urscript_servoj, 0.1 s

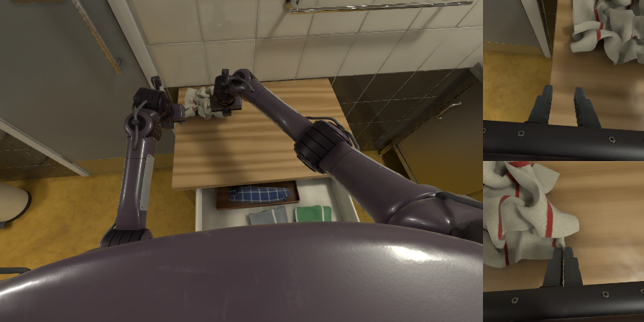R joints 54 -2 -48 39 -39 -56 78, 690 -8 159, 40 0 -91, 0 -100 0, 2. L joints 17 2 -6 91 -11 -82 17, 616 182 210, 44 0 -90, -1 -100 0, 29. Torso joints 767. Base. Camera 121 -6 784, 47 -5 -88, -11 -99 0
servoj([0.9481, -0.0348, -0.8306, 0.6876, -0.6783, -0.9715, 1.3556]) # right
rq_move(250) # right
servoj([0.2940, 0.0418, -0.1103, 1.5933, -0.1849, -1.4230, 0.2914]) # left
rq_move(189) # left
set_torso([0.767])
set_base([0.000, 0.000, 0.0000])

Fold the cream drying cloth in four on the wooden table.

servoj([0.9095, 0.0406, -0.8032, 0.7835, -0.7255, -0.9839, 1.3739]) # right
rq_move(246) # right
servoj([0.2944, 0.0424, -0.1112, 1.5920, -0.1844, -1.4224, 0.2919]) # left
